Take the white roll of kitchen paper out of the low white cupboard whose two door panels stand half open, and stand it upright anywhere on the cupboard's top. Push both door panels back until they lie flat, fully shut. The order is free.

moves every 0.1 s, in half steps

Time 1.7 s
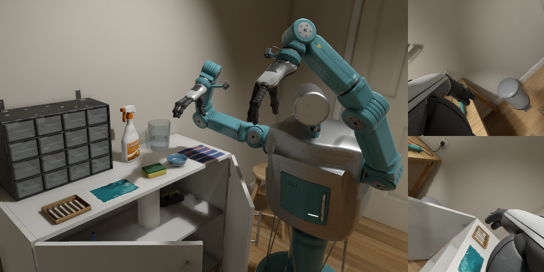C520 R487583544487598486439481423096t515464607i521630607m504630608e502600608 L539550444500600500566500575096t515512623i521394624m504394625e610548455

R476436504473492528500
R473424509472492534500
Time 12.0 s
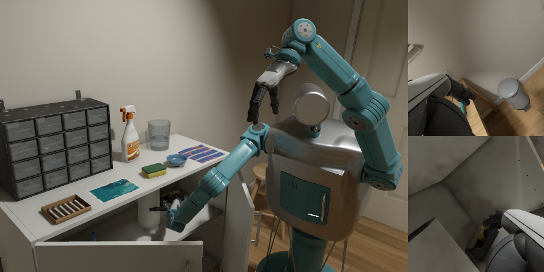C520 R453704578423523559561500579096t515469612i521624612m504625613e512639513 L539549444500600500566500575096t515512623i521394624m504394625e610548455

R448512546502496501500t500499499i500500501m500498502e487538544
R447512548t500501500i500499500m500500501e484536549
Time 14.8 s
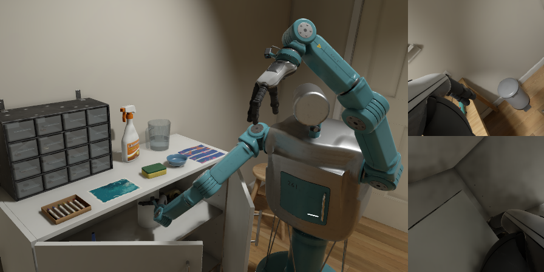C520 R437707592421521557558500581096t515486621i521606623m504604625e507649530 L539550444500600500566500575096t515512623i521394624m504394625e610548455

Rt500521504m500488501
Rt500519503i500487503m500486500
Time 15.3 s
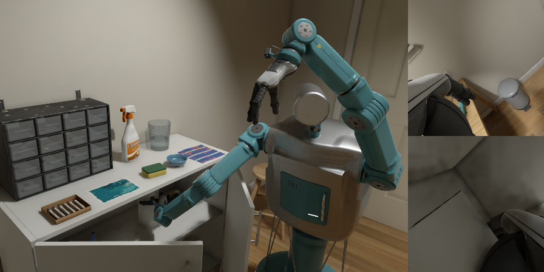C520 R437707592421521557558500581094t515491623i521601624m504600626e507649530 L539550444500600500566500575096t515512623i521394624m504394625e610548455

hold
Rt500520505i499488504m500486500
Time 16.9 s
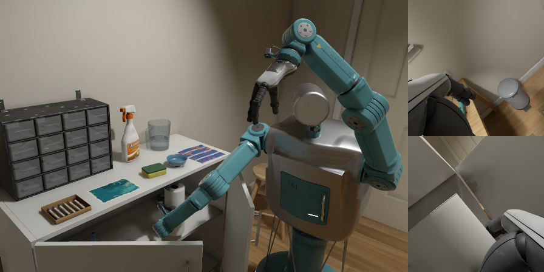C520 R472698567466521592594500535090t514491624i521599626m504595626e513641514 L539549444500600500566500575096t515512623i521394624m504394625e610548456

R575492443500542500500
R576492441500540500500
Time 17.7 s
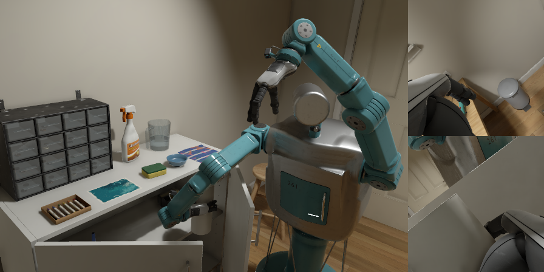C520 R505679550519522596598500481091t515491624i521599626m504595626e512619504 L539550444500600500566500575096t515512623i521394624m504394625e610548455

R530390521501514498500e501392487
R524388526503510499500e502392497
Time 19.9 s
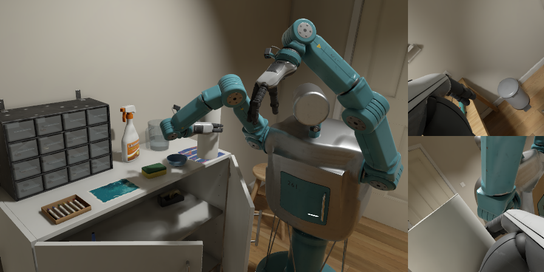C520 R507599570528521594596500472091t515490624i520599626m504594627e524551523 L539550444500600500566500575096t515512623i521394624m504394625e610548455

R402502522500462500500e475536475
R404504523500460500500e478534479
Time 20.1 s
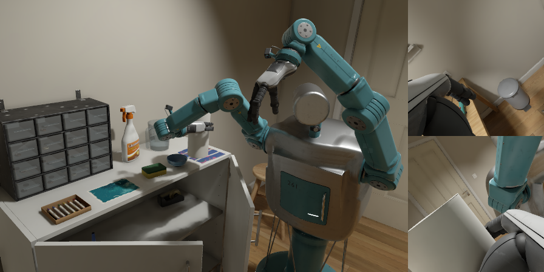C520 R496599573515521597599500484091t515490624i520599626m504594627e521555521 L539550444500600500566500575096t515512623i521394624m504394625e610548455

R404506523502458501500e481536477
R404506523502458501500e483538473
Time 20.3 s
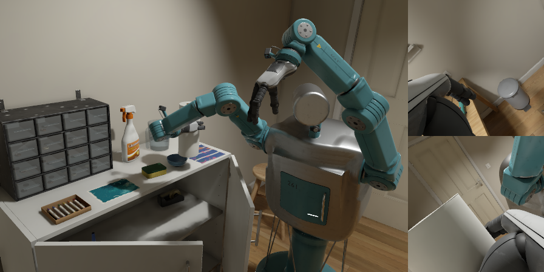C520 R483600576498521598600500502091t515490624i520599626m504594627e519558519 L539550444500600500566500575096t515512623i521394624m504394625e610548455

R403504525500460500500e484538476
R403504525500460500500e483536482
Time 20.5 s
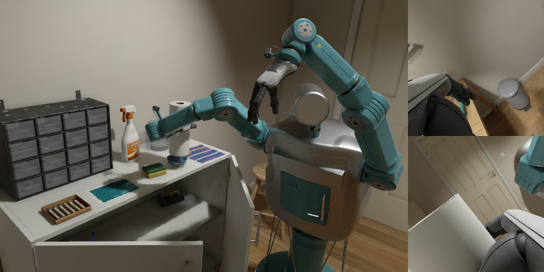C520 R475600577488521597599500513091t515490624i520599626m504594627e517562517 L539549444500600500566500575096t515512623i521394624m504394625e610548455

R403504525500458500500
R401504524500458500500
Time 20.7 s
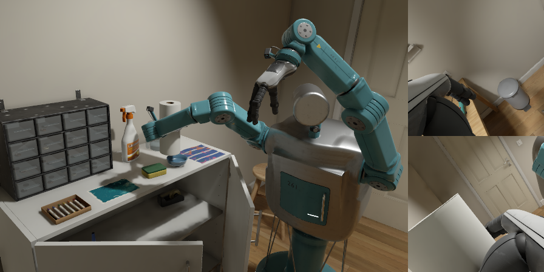C520 R461601580471521593595500530091t515490624i520599626m504594627e515565516 L538550444500600500566500575096t515512623i521394624m504394625e610548456

R402506526500460500500
R407512525500462500500e473514517
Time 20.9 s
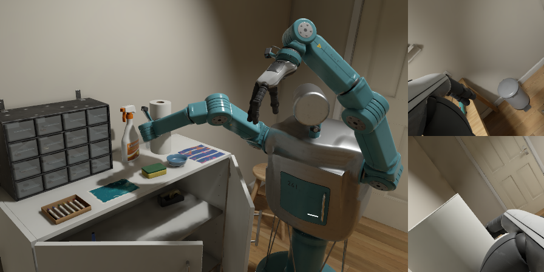C520 R451601583458521588590500543091t515490624i520599626m504594627e512567517 L539549444500600500566500575096t515512623i521394624m504394625e610548456

R427530519500470500500e474520512
R452548513500480500500e478526505
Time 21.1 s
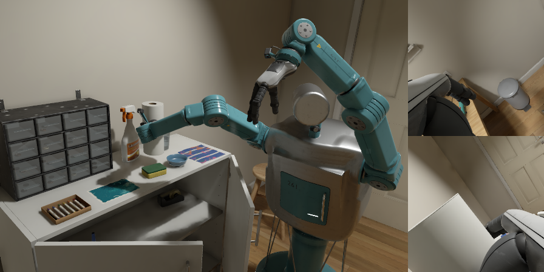C520 R444605585450521584586500551091t515490624i520599626m504594627e509569519 L539549444500600500566500575096t515512623i521394624m504394625e610548455

R476558504e479532499
R492560502500496500500e485532493
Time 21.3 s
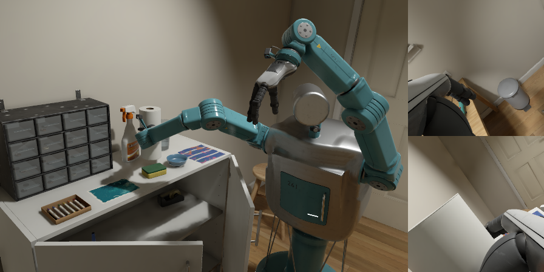C520 R441611585448521583585500553091t515490624i520599626m504594627e507573519 L538550444500600500566500575096t515512623i521394624m504394625e610548455

R500550500e490526494
R502538501e491518499
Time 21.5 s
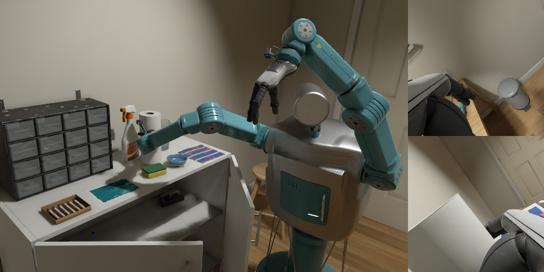C520 R442616585448521583585500553091t515490624i520599626m504594627e506576518 L539549444500600500566500575096t515512623i521394624m504394625e610548455

R500528500
R500520500
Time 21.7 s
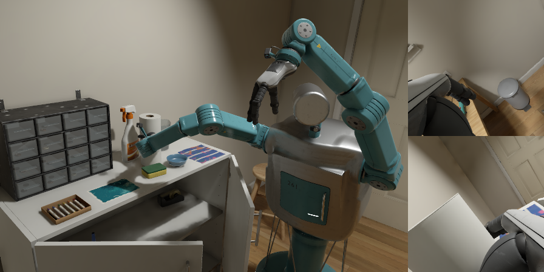C520 R442619585448521583585500553091t515490624i520599626m504594627e505577518 L539550444500600500566500575096t515512623i521394624m504394625e610548455

hold
hold
hold
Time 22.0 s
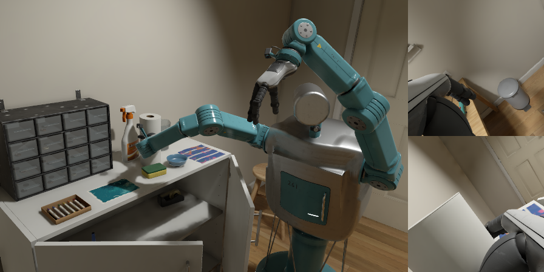C520 R442619585448520583585500553092t516490624i521599626m505594627e505578518 L539550444500600500566500575096t515512623i521394624m504394625e610548455

R500506500t500509502i500496501m500496500 L513510501505494503500
Rt499500500i499500500m499500500 L528522501513486506500e545498450
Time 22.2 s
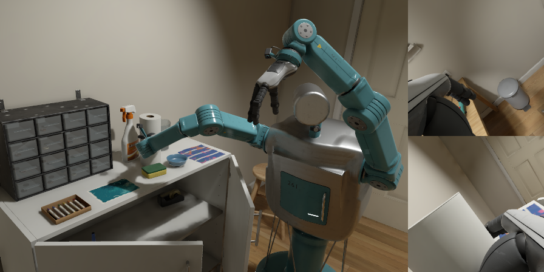C520 R442619585448521583585500553092t517490623i521599626m505594627e505578518 L539550444499600501565500576096t515512623i521394624m504394625e611548453

Rt499499500i500501500m500501500 L543534498521478508500e559500435
R500504500t499499500i499501500m500502500 L551542501524474510500
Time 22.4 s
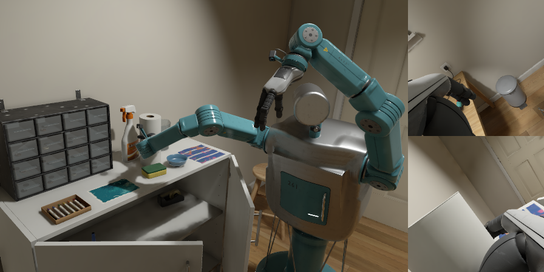C520 R442619585448521583585500553096t517487623i521600626m505596627e505578518 L544554444496600508559496581096t515512623i521394624m504394625e617548447

R500502500t499500500i500502499m500502500 L557546502526472511500
R502500497t499500500i500502499m500503500 L557546502526472511500
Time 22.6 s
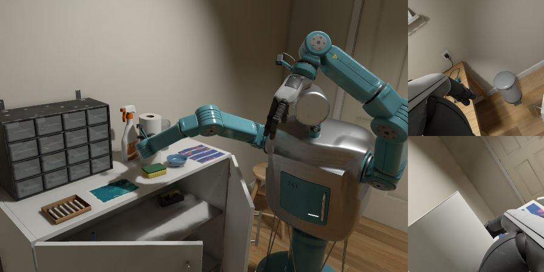C520 R442619585448521583585500553096t517485622i521601626m505597627e505578518 L550559444490598516550491586096t515512623i521394624m504394625e624550438

R514496478t499495497i500512494m500514497 L556544504526472511500
R530492455t498490494i500516491m499517494 L555544503527472510500
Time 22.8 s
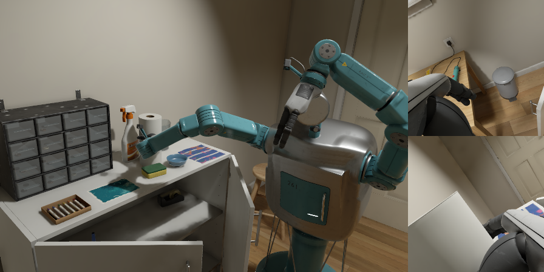C520 R443619583448521583585500553096t516484622i521605624m505602626e506578517 L555563445484596523542485590096t515512623i521394624m504394625e631552432

R541488434t499487492i500517490m499520490e543478465 L553548505527472510500
R546488425499500502500t498486490i500518487m500519487e546470472 L548550510528474508500
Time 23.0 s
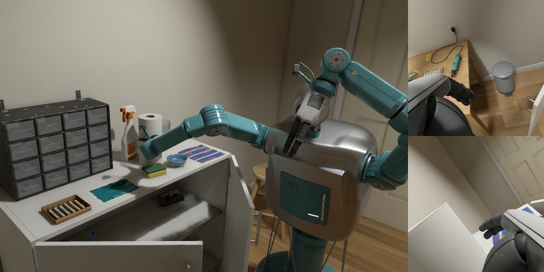C520 R446618578448521583585500553096t515478618i521614619m504612623e510576513 L559567446479593529536480591096t515512623i521394624m504394625e637556427

R543490418494504506500t498488491i500513490m500512491e535460493 L542550516529474506500
R538492415489508510500t500493493m500509492e522464502 L536552518531474503500e542524474
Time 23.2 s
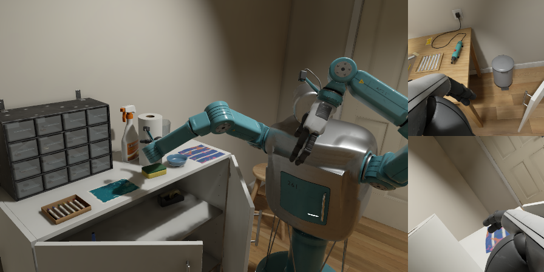C520 R452617568448521583585502553096t514468611i521627610m504625613e514572512 L565573448471588537525469592096t515512623i521394624m504394625e642559423

R521496424483512516500i500502498m500504496e511480505 L529554522531474500500
R506502436479514520500 L524556526532476498500
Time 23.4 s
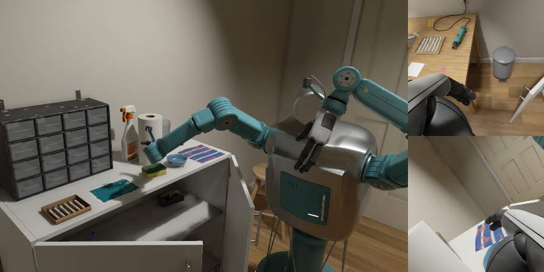C520 R455617561449523583586507551096t514465608i521629608m504628610e516569512 L567577450468584543519462590096t515512623i521394624m504394625e646561421

R497506447475516522500 L515558533533478497500
R493506451474518524500 L509558536533478497500
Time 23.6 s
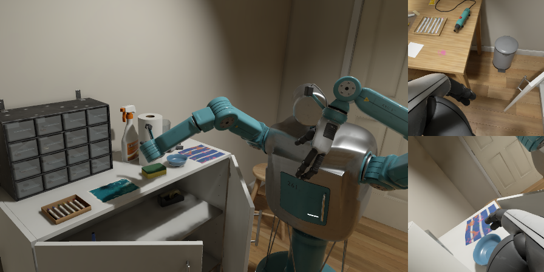C520 R455617554453527584588521543096t515465607i521629608m504629609e516569512 L570585454463578551509449585096t515512623i521394624m504394625e647564419

R492506453474518524500e494510499 L501558540532480494500
R493506454474518524500e499510494 L496560545534482490500
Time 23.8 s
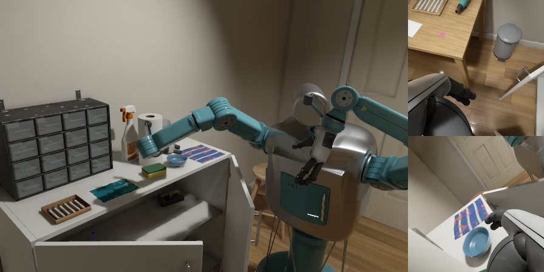C520 R455618550455530584588529537096t515465607i521629608m504629609e515570512 L570589457461574555504441581096t515512623i521394624m504394625e647567417

R493506454474516524500e500506496 L490560548535484489500
R493506454474516524500e499502502 L485560552535486489500
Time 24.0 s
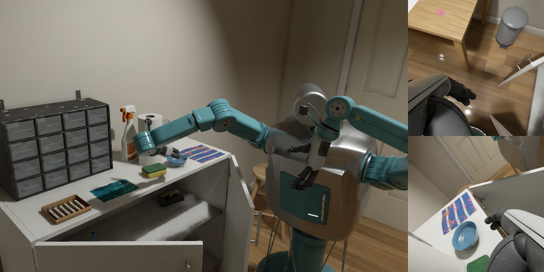C520 R454619545458534584587540528096t515465607i521629608m504629609e515571512 L569595463460568561496432573096t515512623i521394624m504394625e646569416

R494506449474518524500e496506500 L475562555535486489500
R496508446474518524500e496504500 L470562557536488487500
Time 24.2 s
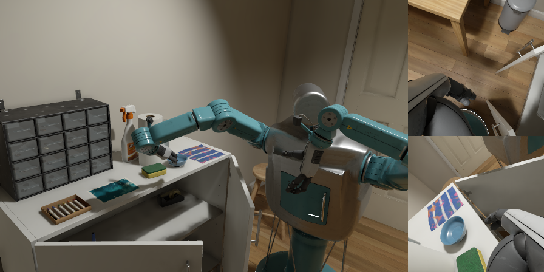C520 R453620538460540583584552515096t515465607i521629608m504629609e514572512 L566603470459559569488421561096t515512623i521394624m504394625e642572414

R500508443475520522500e498506499 L469560558534490486500
R501508442473520521500e497506498 L469558558534490486500
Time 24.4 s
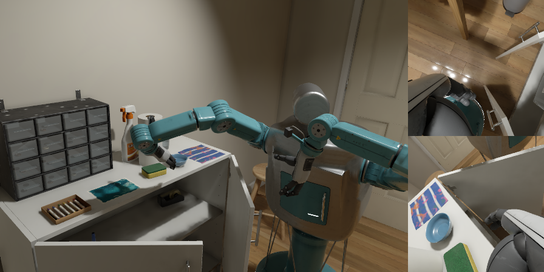C520 R454621532463544582580560504096t515465607i521629608m504629609e514572511 L563609476459552575482415549096t515512623i521394624m504394625e637576414

R501510437472520518500e495508497 L469560558534490486500
R503510434472522518500 L468560560536490487500
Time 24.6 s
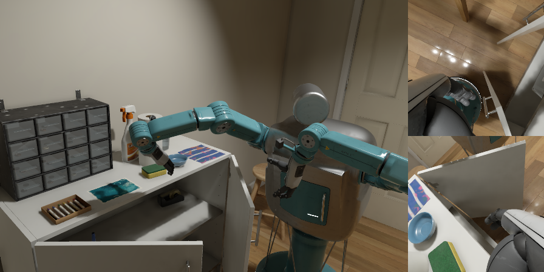C520 R454622525465550579575565492096t515465607i521629608m504629609e514573511 L560615483458545579475411538096t515512623i521394624m504394625e631580413

R507510431472522518500 L469562566536490487500
R506514429473522517500 L473568570534488486500
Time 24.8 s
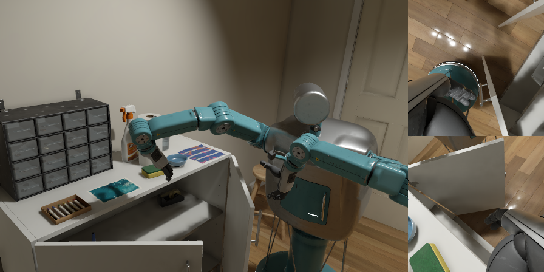C520 R455623518468555577570569479096t515465607i521629608m504629609e513574511 L556622490457536583470408524096t515512623i521394624m504394625e626585413

R509514424472524516500 L482570578533486488500
R512514423473526514500 L491572588531486491500e455518517
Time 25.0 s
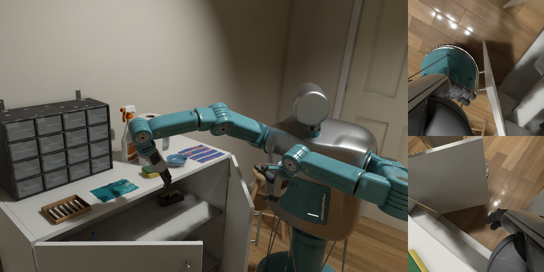C520 R456625510472561574563570467096t515465607i521629608m504629609e513574511 L554629498455528585464407511096t515512623i521394624m504394625e621592414

R514514420471524513500 L501570594526486492500e453456535
R514516417472524511500 L508568594523484493500e442426556
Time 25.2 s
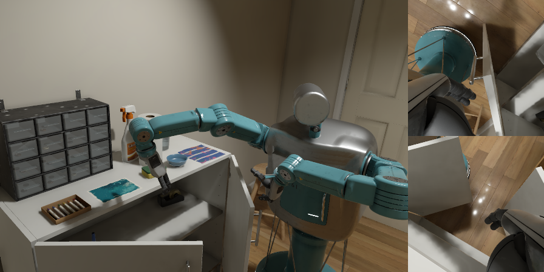C520 R457627501475567570557569454096t515465607i521629608m504629609e513575510 L554636508451520585461408500096t515512623i521394624m504394625e615589417

R517514414470526510500 L516566592519484495500e431422578
R519518411471526508500 L518564586517484496500e424438589
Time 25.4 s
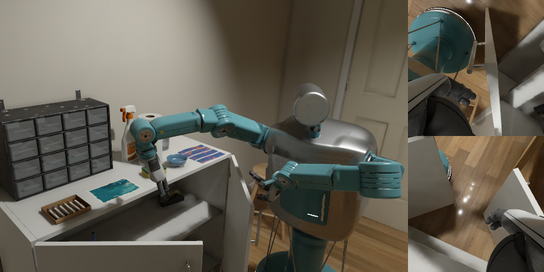C520 R459628492479573565549565442096t515465607i521629608m504629609e514576509 L555643519447515583459409490096t515512623i521394624m504394625e608581425

R519516411471526508500 L505554571512486496500
R519518411471526508500 L491542553509488496500
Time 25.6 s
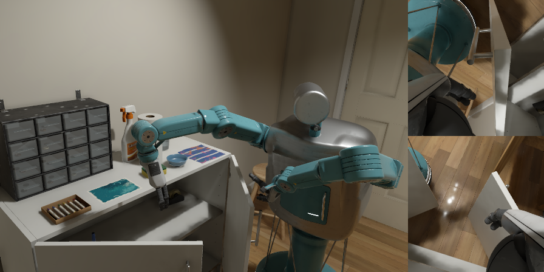C520 R461630485482578561543562434096t515465607i521629608m504629609e514577508 L556647525444512582459410485096t515512623i521394624m504394625e600577433

R519520408470526510500 L463524526
R520520409470526510500 L441510508503496502500
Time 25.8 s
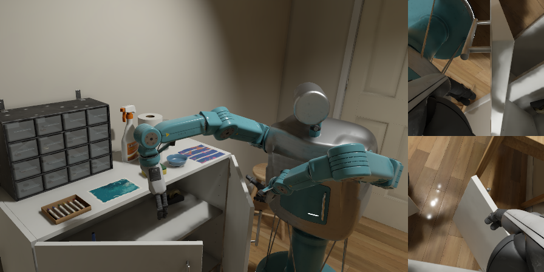C520 R464633473486584552532554422096t515465607i521629608m504629609e516577506 L552651530440510580458411480096t515512623i521394624m504394625e596580437

R515526411470526510500 L425502496507490511500
R508542411473524509500 L418504492512484519500
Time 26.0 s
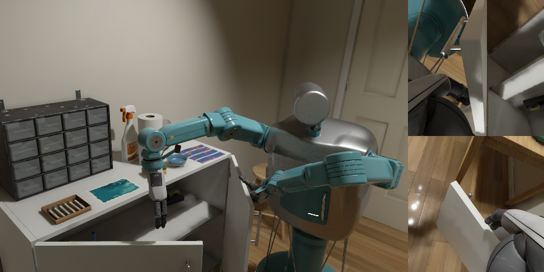C520 R466635463487589544522546414096t515465607i521629608m504629609e519577504 L545652530438506578461411477096t515512623i519393623m504394625e595585436

R494564421476522509500 L411502492516480524500
R480582434479518511500 L411506499518480525500i502502501e483576497
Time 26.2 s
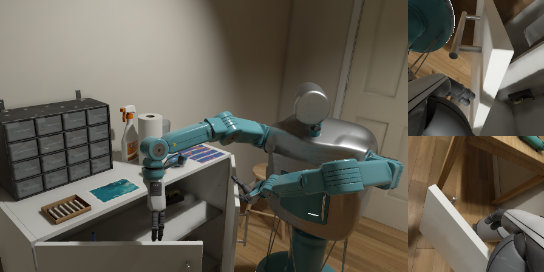C520 R466641454488592538514539409096t515465607i521629608m504629609e519581502 L535652529433497574471409469096t515512623i521394624m504394625e593591436

R469592451484514511500 L418506504518480525500
R465590465488510509500 L420506507518480525500
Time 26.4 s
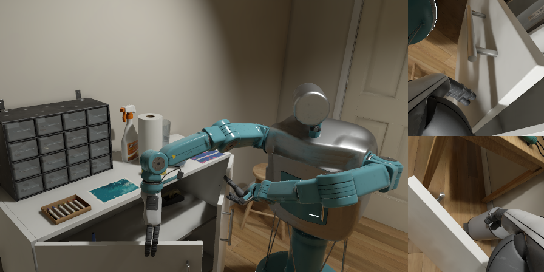C520 R464651448487594533507534406096t515465607i521629608m504629609e517589501 L526652529429486569481410462096t515512623i521394624m504394625e591600436

R467572496491508506500 L427506516516482524500e488594516
R476550528494504506500 L434506520515482521500e490596524
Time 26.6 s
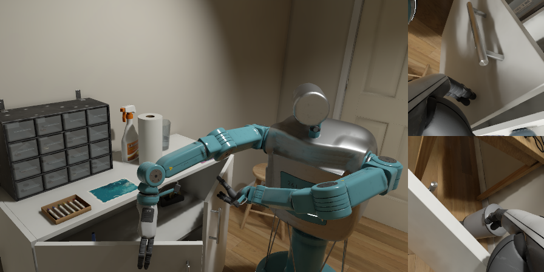C520 R460659446486594530503531405096t515465607i521629608m504629609e515595501 L518652530426476563491411455096t515512623i521394624m504394625e590610437

R486524550 L441506520515484518500e494592529
R491508567502500501500 L447506521513484517500e497588536
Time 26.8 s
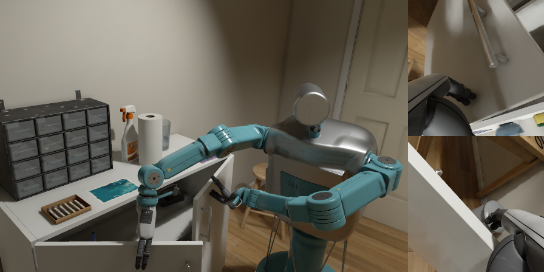C520 R458662451485595529502530404096t515465607i521629608m504629609e516590501 L512652532424467557500413450096t515512623i521394624m504394625e589620441

R491498576509498501500 L453508523511486516500e501582540
R488490582516498501500 L458506523509488515500e503574544
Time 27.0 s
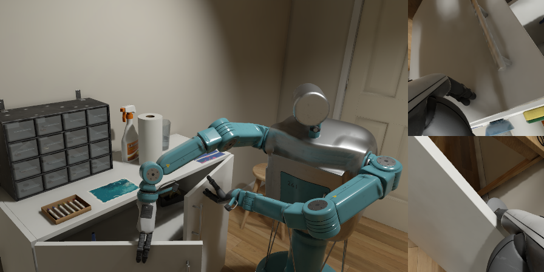C520 R457662459485594531502531405096t515465607i521630606m504629609e517584502 L506653534424461552508415447096t515512623i521394624m504394625e589628445

R482488587521496501500 L465504519507490511500e503562542
R478488585522496502500i500498502e492476516 L476504513506492509500e504544531
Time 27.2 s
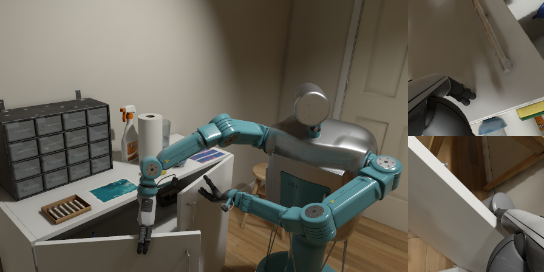C520 R456660468484592537503538408096t515465607i521629607m504629609e517581503 L502653536424456548514417445096t515512623i521394624m504394625e589635449

R476488581525496501500i500499501e486482519 L504500498e507516500
R471484578525496501500e480490521 L530492481502498501500e510486469
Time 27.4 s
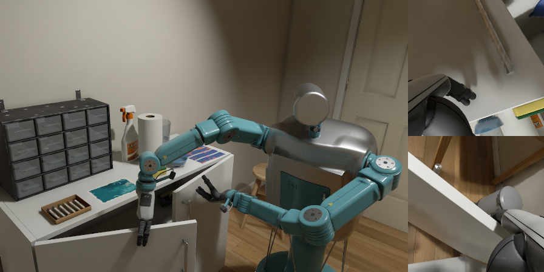C520 R453659477483588544504546411096t515465607i521629608m504629609e516579506 L502653536424453545516419444096t515512623i521394624m504394625e590638450

R466486575525496501500e480500518 L554486465
R463486571522498502500 L569482456
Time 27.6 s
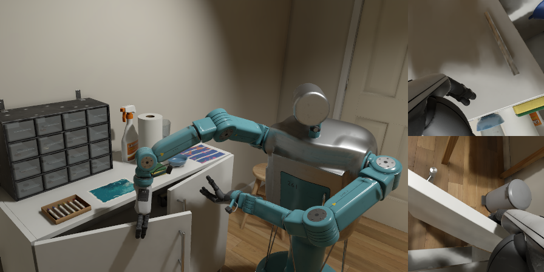C520 R449657485481584552506553416096t515465607i521629608m504631608e514579508 L507652533424454545516419444096t515512623i521394624m504394625e592634444

R462488566522498502500 L580480450
R459490559521496501500e480534502 L582478450
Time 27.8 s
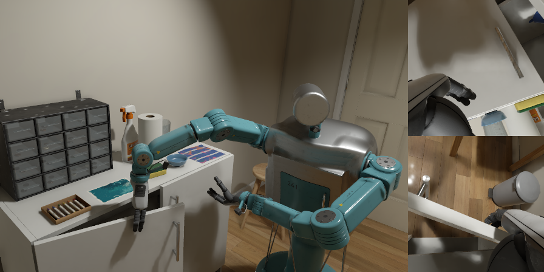C520 R445656493480579558506560420096t515465607i521629608m504630609e512580509 L516650527424454545516419444096t515512623i521394624m504394625e595631437

R460492550519496500500e480542502 L584478448
R465494542516498501500 L582478447
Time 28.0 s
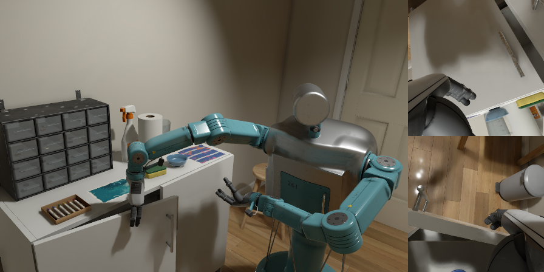C520 R441655498480575563507565424096t515465607i521629608m504630609e510584509 L524647522423454545516419444096t515512623i521394624m504394625e601628429

R469494535515498502500 L584478448
R471494529512498503500 L582478450
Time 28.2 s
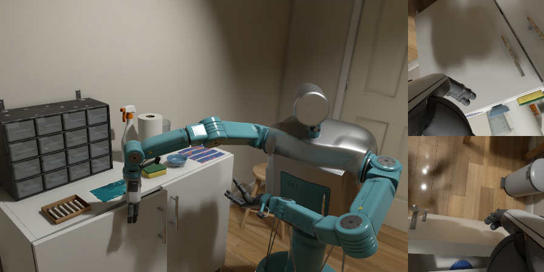C520 R437654502479572567507569428096t515465607i521629608m504630609e507587510 L533645517423454545516419444096t515512623i521394624m504394625e608626423

R472496523509498501500 L576478453
R476496520507500500500 L568482457e568484457
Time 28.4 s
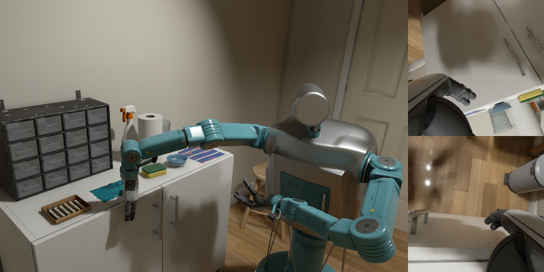C520 R434653505478569569507572430096t515465607i521629608m504630609e504590512 L541643511423454545516419444096t515512623i521394624m504394625e615624417

R481498516506500501500 L552486469
R485498512 L534490479
